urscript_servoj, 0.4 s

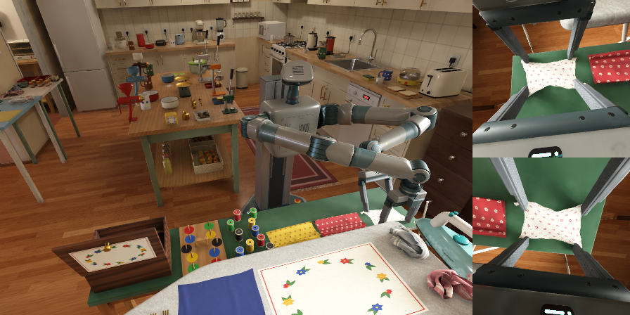R joints 100 -18 -109 39 -66 84 -121, 687 177 813, -1 0 -100, 9 100 0, 116. L joints 104 43 -107 130 60 -77 93, 593 179 817, 53 -1 -85, -2 -100 0, 119. Torso joints 525. Base. Camera 1226 -654 1633, -81 23 -54, 29 96 -3
servoj([1.7410, -0.3157, -1.9100, 0.6725, -1.1569, 1.4630, -2.1149]) # right
rq_move(24) # right
servoj([1.8086, 0.7435, -1.8752, 2.2762, 1.0389, -1.3393, 1.6154]) # left
rq_move(17) # left
set_torso([0.525])
set_base([0.000, 0.000, 0.0000])

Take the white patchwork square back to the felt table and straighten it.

servoj([1.7332, -0.3133, -1.9143, 0.6762, -1.1650, 1.4458, -2.1171]) # right
rq_move(23) # right
servoj([1.8003, 0.7447, -1.8770, 2.2762, 1.0604, -1.3370, 1.6211]) # left
set_torso([0.524])
set_base([0.000, 0.000, 0.0001])
